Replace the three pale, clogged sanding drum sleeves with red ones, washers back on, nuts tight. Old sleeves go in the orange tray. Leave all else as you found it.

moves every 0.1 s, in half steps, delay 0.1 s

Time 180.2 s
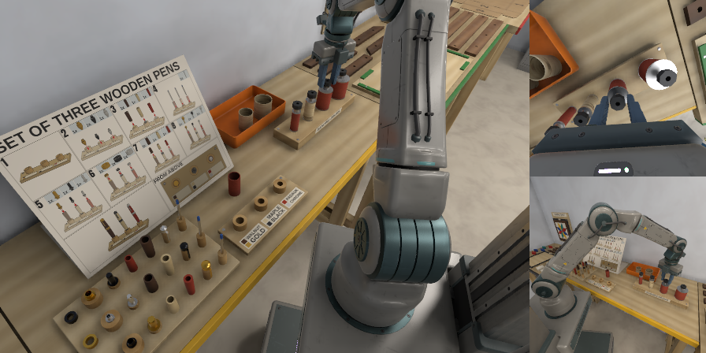C547 R556632465500600501582500557033e564540384

R500500500499374497500
R500500500501374498500
R499500497500374500500
R501502498500374500500e540510503
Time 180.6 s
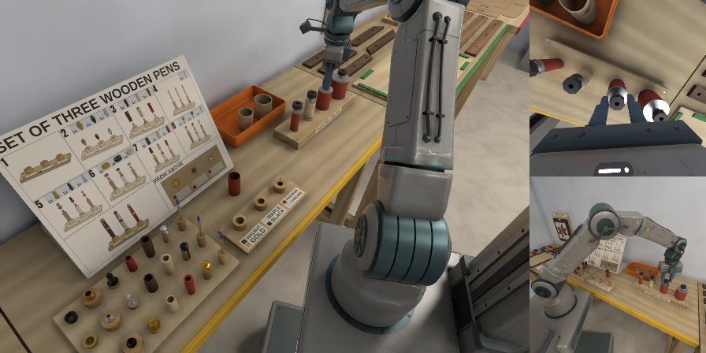C547 R555632466500600500508500600033e570541384

R500502500498374499500
R502500501498376499500
R500500500500376500500
R501500498500382500500
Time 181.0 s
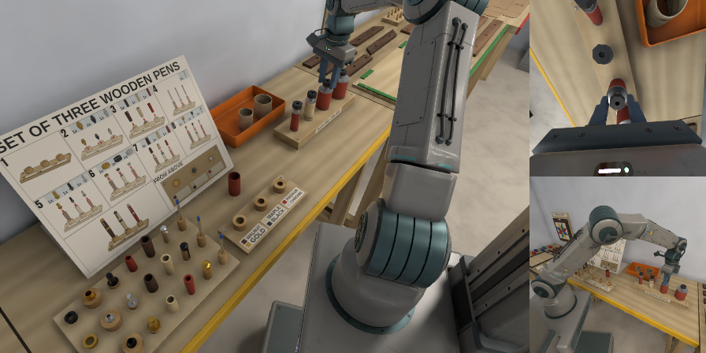C547 R556632466500600500427500568033e577543385

R501500498500424500500
R498500499500470500467
R497500501
hold
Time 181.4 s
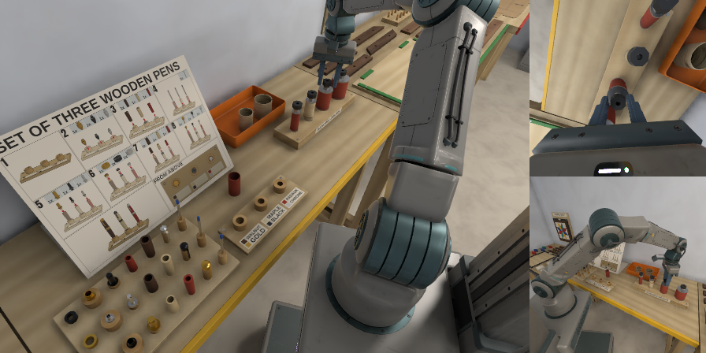C547 R556632465500600500402500519033e581545386

hold
hold
hold
R500500500500550500500
R500500500502600501500
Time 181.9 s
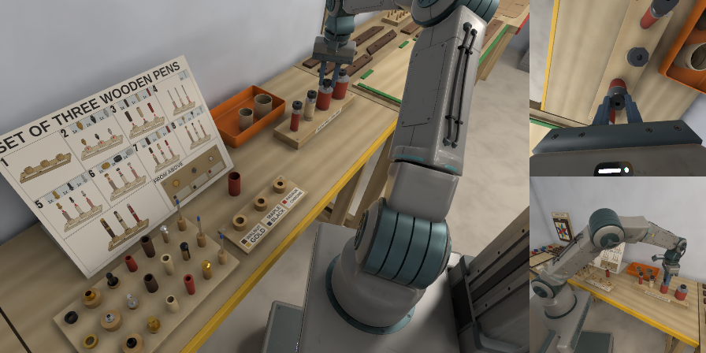C547 R556632465500600500402500521025e581545386

R499500502502624501500e474488496
R499500502502624501500
R499498502502626501500
R499498502502626501500
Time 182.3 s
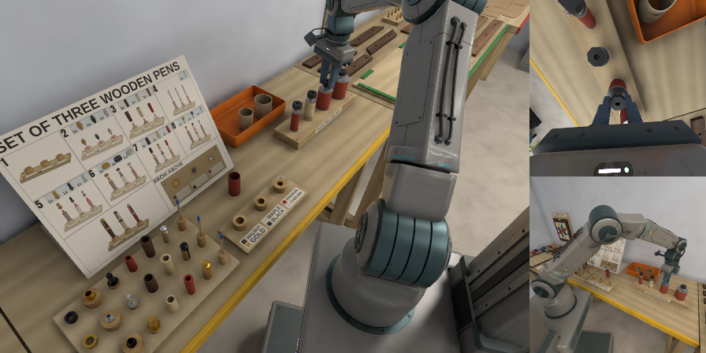C547 R556632465500600500453500588025e576542385

R499498502502626501500
R499498502502626501500
R499498502502626501500
R499498502502626501500
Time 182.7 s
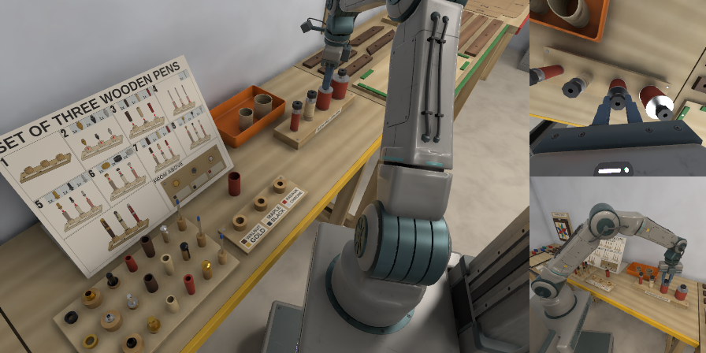C547 R556632465500600499540501592025e569541385

R499498502502626501500
R499498502503626499500e472494497
R499498502503626499500
R499498502502626501500
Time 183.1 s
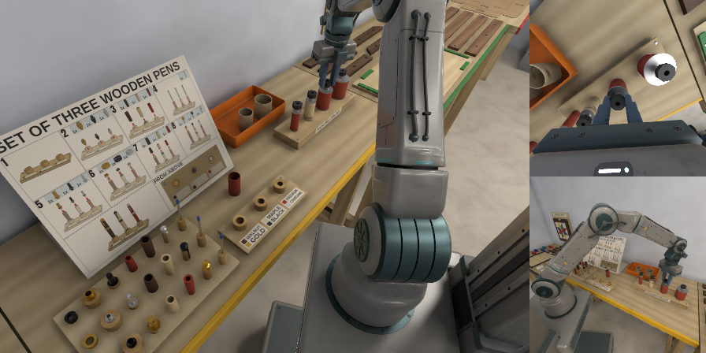C547 R556632465500600499597500526025e562540384

R499498502502626501500
R499498502502626501500
R499498502502626501500
R499496502502626501500
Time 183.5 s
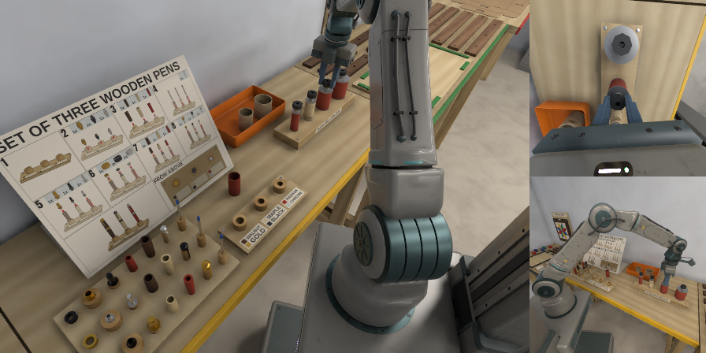C547 R556633465500600499581500441025e555540384

R499496502502626501500
R499496502500624500500
R499496502502624501500
R499496502502626501500e472506500
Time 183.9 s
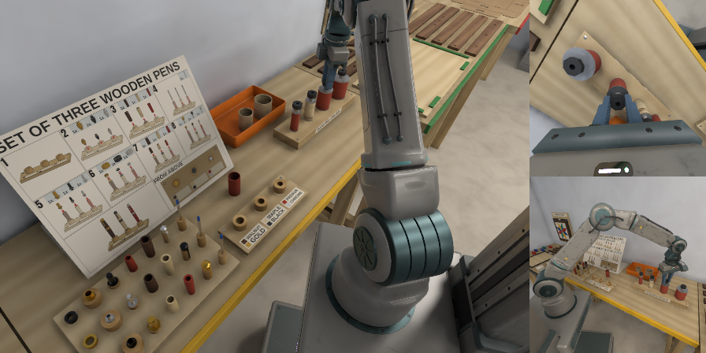C547 R556633465500600499504499400025e548541384

R499496502500626500500
R499496502500626500500
R499496502502626501500
R499496502502626501500
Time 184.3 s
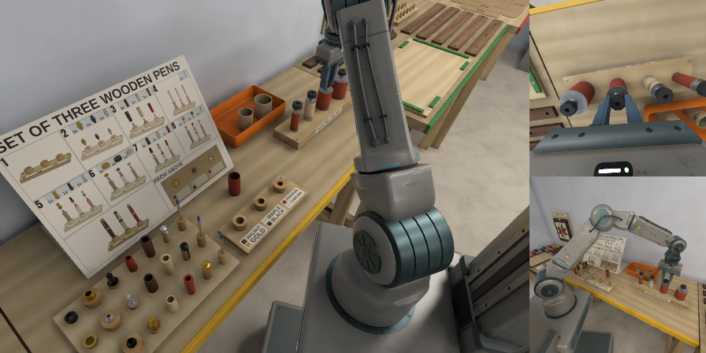C547 R556633465500600499425500434025e542543384

R499496502502626501500
R496496502502618501500
R496496502502576501500
R496496502502530501510
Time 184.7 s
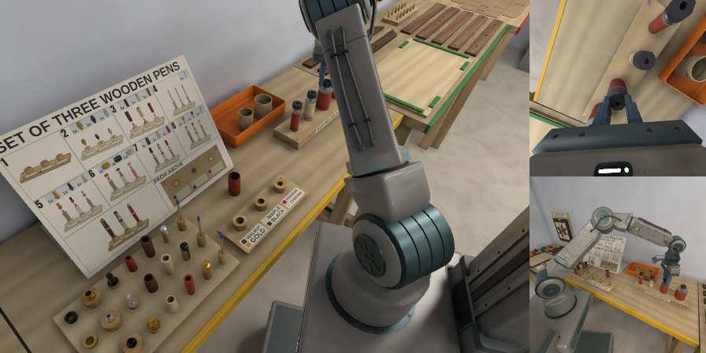C547 R556633465500600500401500513025e535546385

R498496503502504501508
hold
R501500498
R501502498500492500500
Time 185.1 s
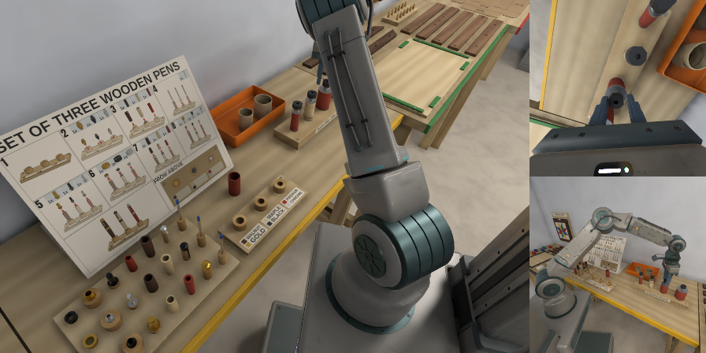C547 R555632466500600500402500518033e534547385

R501502498500450500500
R503502499498406499500
R503500499498380499500e539482498
R501498498501374498500
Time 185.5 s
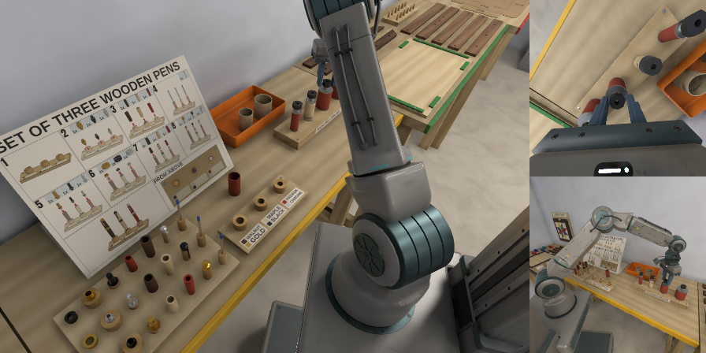C547 R556633465500600499403500475033e536545385

R501498498500374500500
R501500498500374500500
R500500500500374500500
R500500500501374498500
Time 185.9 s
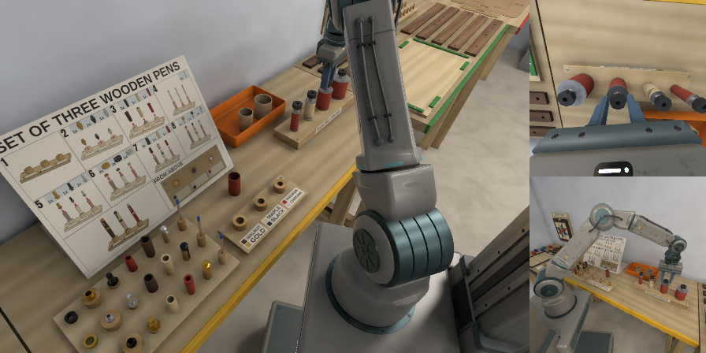C547 R556632465500600500460500408033e544542384

R500500500501374498500
R500500500498376499500
R500500500498376499500
R500500500500374500500
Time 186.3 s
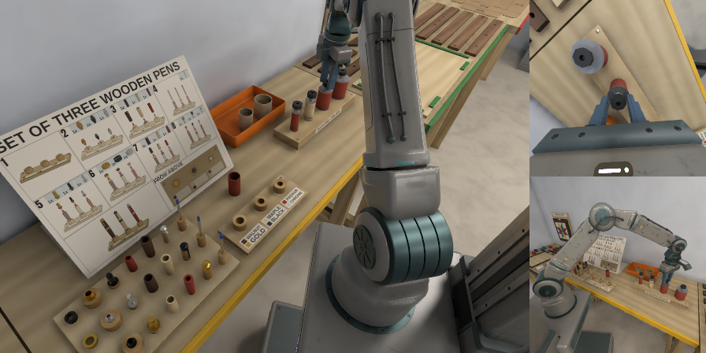C547 R556632465500600500546500411033e550540384

R498500499500374500500
R500500500500374500500e539498500
R500500500500374500500
R501498498501374498500
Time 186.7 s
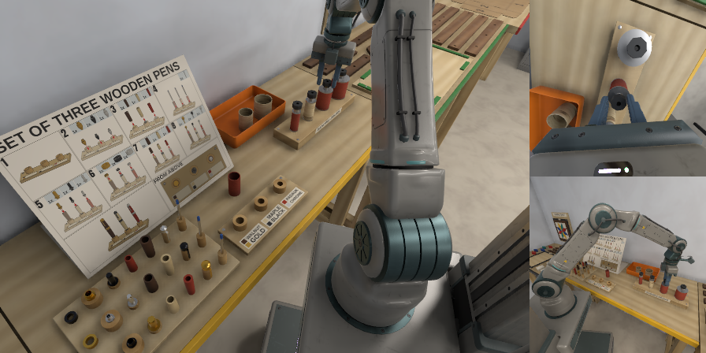C547 R555633465500600500598500481033e557540384

R498500499501374498500
R498500499498374499500
R502502501498376499500
R502500501500376500500
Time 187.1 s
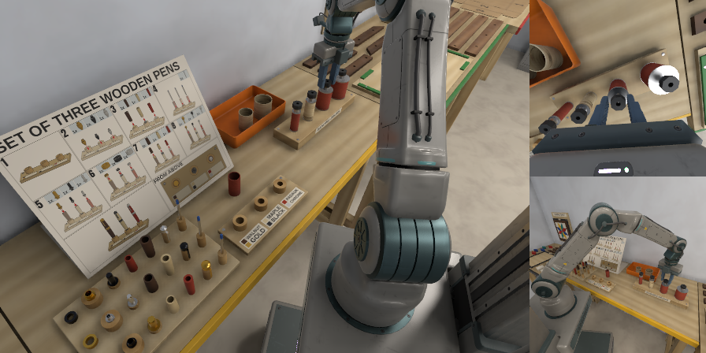C547 R555632465500600500576500565033e564540384

R501500498500374500500e539506500
R501500498500374500500
R500500500500374500500
R500500500500374500500
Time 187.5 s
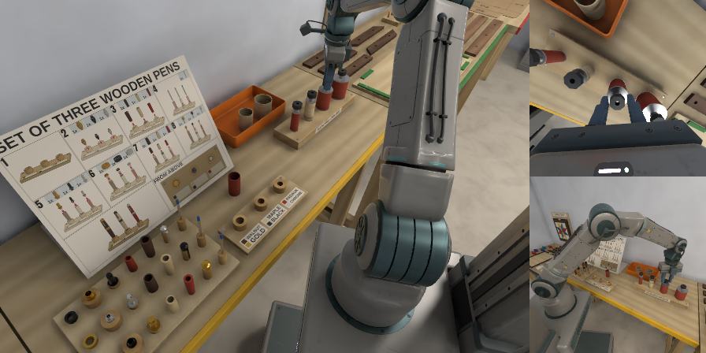C547 R556632465500600500496500600033e571541385

R500500500501374498500
R500500500500376500500
R500500500500376500500
R501502498500382500500e537516504
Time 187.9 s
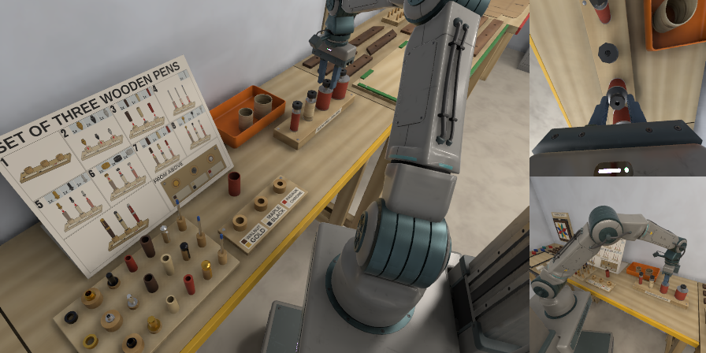C547 R555632465500600500420500560033e577543385

R501500498500424500500
R500500500500470500467
hold
R498500499
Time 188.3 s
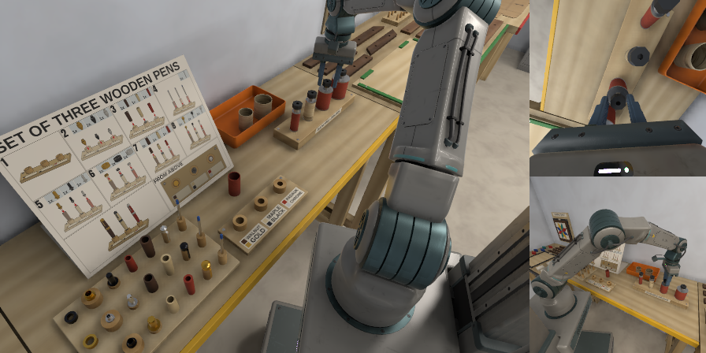C547 R556632466500600500402500518025e582545386

R498500499
hold
R500500500
R498500499
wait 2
R498500499500550500500
R498500499500600500500
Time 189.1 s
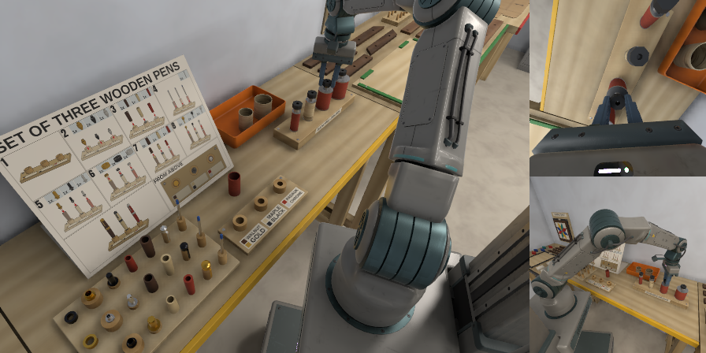C547 R556632466500600500402500519025e582545386

R498500499500624500500
R498500499500624500500
R498500499502626501500
R497500501502626501500
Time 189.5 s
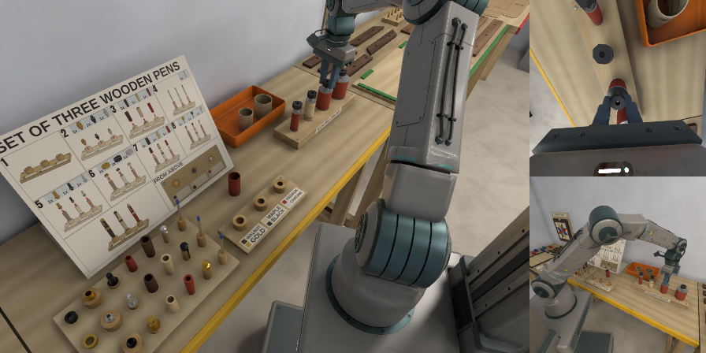C547 R556632465500600500443500582025e576542385

R497500501502626501500
R497498501502626501500e473492498
R497498501502626501500
R497498501502626501500
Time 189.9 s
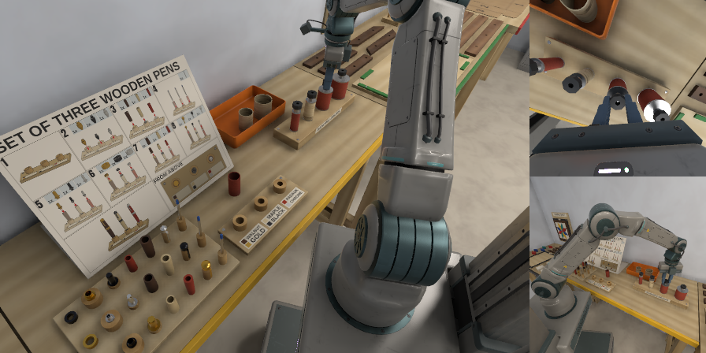C547 R556633465500600500529500596025e569541384

R496498502502626501500
R498498503502626501500
R498498503502626501500
R498498503502626501500
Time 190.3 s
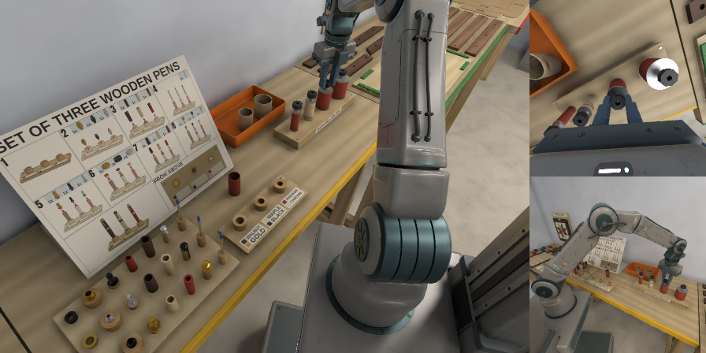C547 R556633465500600499593500537025e562540384

R498498503502626501500
R500498504502626501500
R501498503502626501500
R501498503502626501500e472502500
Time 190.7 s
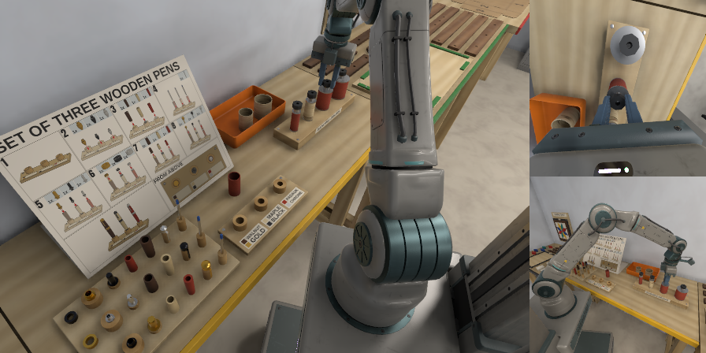C547 R556633465500600499587499450025e555540384

R501498503502626501500
R501498503502626501500
R501498503502626501500
R501498503502626501500
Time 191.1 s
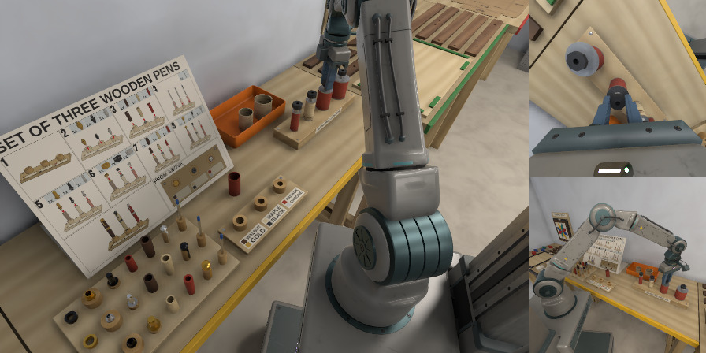C547 R555633465500600499515499401025e548541384

R501498503502626501500
R499498502500626500500
R499496502500626500500
R499496502500626500500e472510500
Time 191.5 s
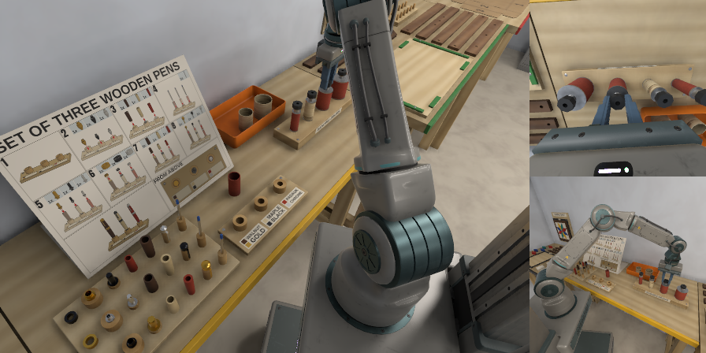C547 R556633465500600499432499427025e541543384

R500496500500626500500
R497496501502616501500
R497496501502576501500
R497496501502530501510
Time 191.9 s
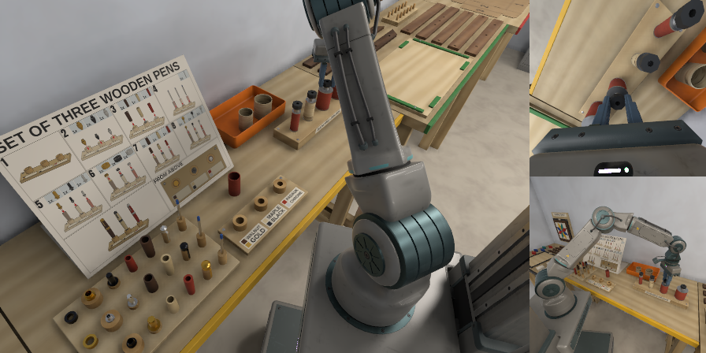C547 R556633465500600500400500505025e535546385

R497496501502504501508
R498500499500492500500
R501502498500452500500
R503502499500406500500
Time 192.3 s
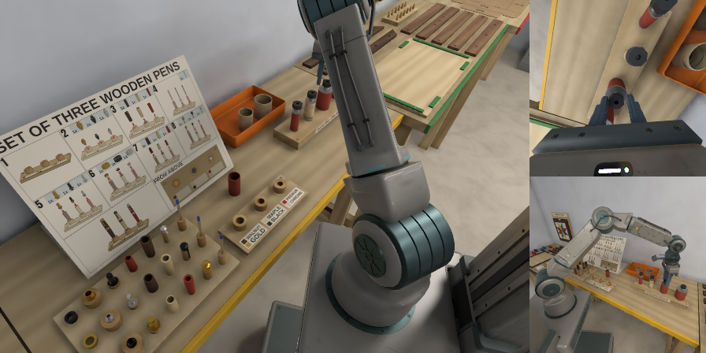C547 R555632465500600500401500517033e534546385

R503500499500382500500
R503500499501378498500
R500500500501378498500
R501498498501378498500
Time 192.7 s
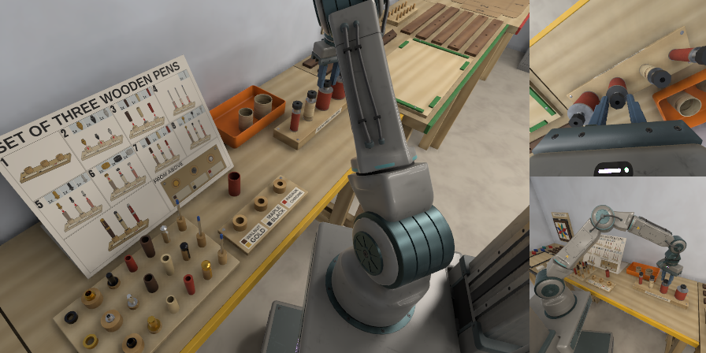C547 R555633465500600500416500445033e540544384

R502498501500378500500
R500500500498378499500
R500500500498378499500
R500500500501378498500e539492498
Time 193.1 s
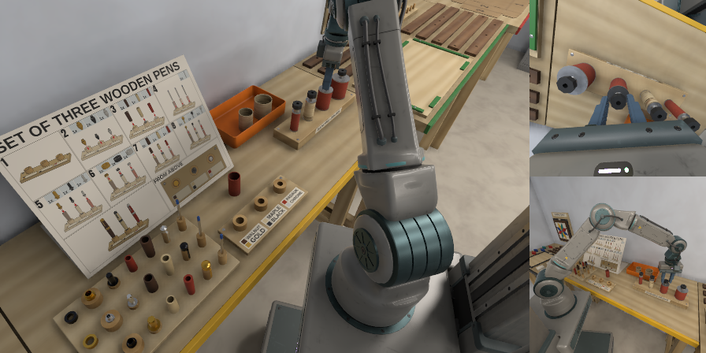C547 R556633465500600500488500401033e546542384

R501500498500378500500
R501500498500378500500
R500500500500378500500
R500500500501378498500
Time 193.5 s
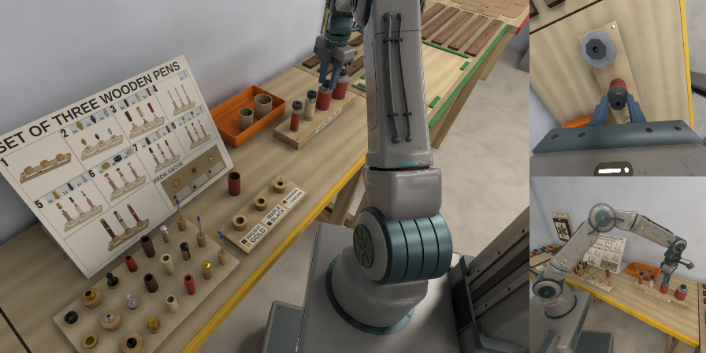C547 R556633465500600500568500427033e553540384

R500500500501378498500
R498500499498378499500
R500500500498378499500
R500500500500386500500
